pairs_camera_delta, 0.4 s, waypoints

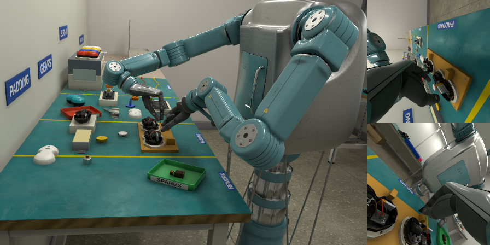R -87 -19 1155, 30 95 4, 95 -30 -13, 0, tips 15 43 124, 17 54 126, 6 45 63. L -64 11 1090, -76 63 14, 7 31 -95, 25, tips 15 -19 124, 15 -74 125, 6 -44 74. Base. Camera 431, 9 -95 -31

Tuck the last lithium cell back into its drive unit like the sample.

R: position x=-4 y=-1 z=+8 rotation rx=-1.3 ry=-9.8 rz=+3.5 thumb thumb_x=+1 thumb_y=+9 thumb_z=-3 index index_x=+1 index_y=-11 index_z=-4 middle middle_x=+0 middle_y=+0 middle_z=+0 | L: position x=-6 y=+2 z=+5 rotation rx=+2.1 ry=-3.4 rz=-4.1 grip=-1 thumb thumb_x=+0 thumb_y=-1 thumb_z=+0 index index_x=+0 index_y=+0 index_z=+0 middle middle_x=+0 middle_y=+1 middle_z=-1 | base forward=-1 left=+0 turn_left=+0.0
